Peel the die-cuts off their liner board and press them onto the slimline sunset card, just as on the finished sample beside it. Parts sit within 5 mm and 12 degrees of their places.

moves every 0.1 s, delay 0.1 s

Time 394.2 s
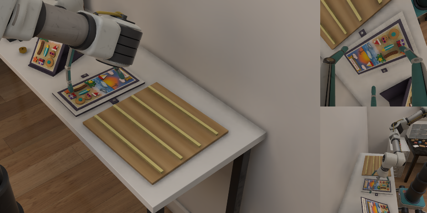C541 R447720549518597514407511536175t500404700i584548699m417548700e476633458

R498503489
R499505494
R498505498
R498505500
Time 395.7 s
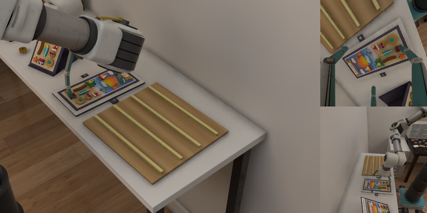C541 R447722546517598514407511536175t500404700i584548699m417548700e476635456

hold
R499502500i499500500
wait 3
R498498500
R498496499
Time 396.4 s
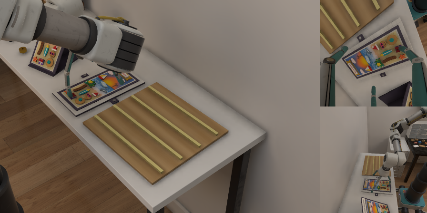C541 R447723546516598514407511535175t500404700i583548699m417548700e476635456

R493495497i500500501
R489496494
R489499494
R492502496
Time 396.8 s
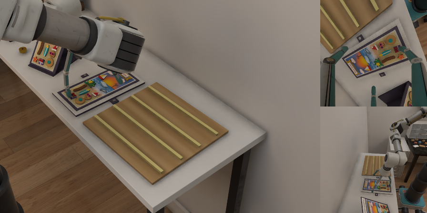C541 R445722545517597514407511536175t500404700i583548700m417548700e476635456

R497504498
hold
R500502501
hold
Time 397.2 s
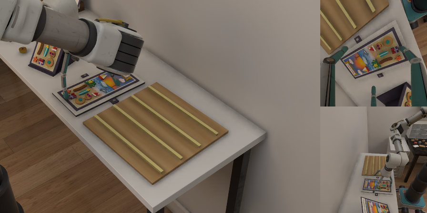C541 R444723544518597514407511536175t500404700i583548700m417548700e476636455

R501500502
hold
R501499501
R500499501
